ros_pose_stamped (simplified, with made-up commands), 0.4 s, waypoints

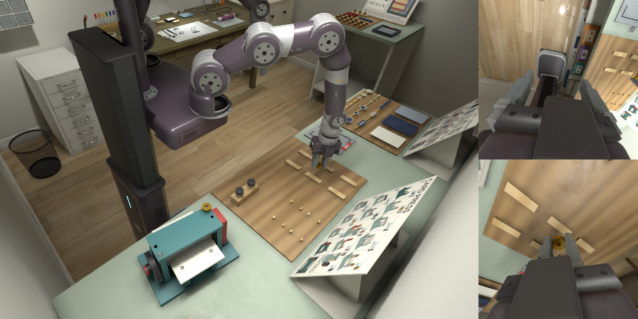R 365 -450 928, 0 0 -100, -77 64 0, 27. L 413 -42 1147, 0 0 -100, 0 -100 0, 94. Base. Camera -420 -769 1679, 53 49 -69, 71 -70 5
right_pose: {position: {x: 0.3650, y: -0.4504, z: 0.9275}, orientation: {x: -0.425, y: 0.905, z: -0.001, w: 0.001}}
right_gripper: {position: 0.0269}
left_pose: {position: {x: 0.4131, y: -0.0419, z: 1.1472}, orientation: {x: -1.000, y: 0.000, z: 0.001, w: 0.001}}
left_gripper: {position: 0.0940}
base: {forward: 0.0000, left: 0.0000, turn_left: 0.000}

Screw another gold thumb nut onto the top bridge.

right_pose: {position: {x: 0.2901, y: -0.4403, z: 0.9470}, orientation: {x: -0.639, y: 0.769, z: 0.002, w: 0.002}}
right_gripper: {position: 0.0014}
left_pose: {position: {x: 0.4130, y: -0.0420, z: 1.1472}, orientation: {x: -1.000, y: 0.000, z: 0.001, w: 0.001}}
